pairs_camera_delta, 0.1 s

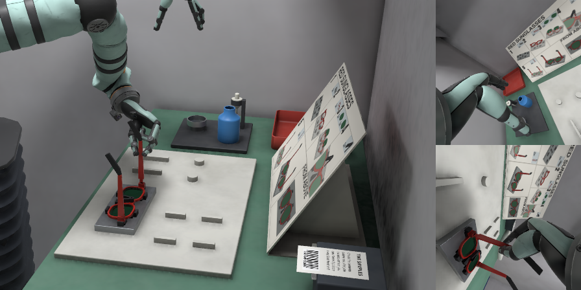R -163 14 1254, -12 88 -47, 99 6 -14, 0, tips 13 32 104, 13 49 105, 6 38 53. L -90 -272 1359, -3 91 42, -98 6 -19, 81, tips 13 10 103, 18 -89 104, 3 -90 105. Base. Camera 1472, 3 -91 -41

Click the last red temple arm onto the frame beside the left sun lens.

R: position x=+0 y=+1 z=+1 grip=+1 thumb thumb_x=+1 thumb_y=+8 thumb_z=-3 index index_x=+1 index_y=-7 index_z=-2 middle middle_x=+0 middle_y=+0 middle_z=+0 | L: position x=+0 y=+0 z=+0 | base forward=+0 left=+0 turn_left=+0.0
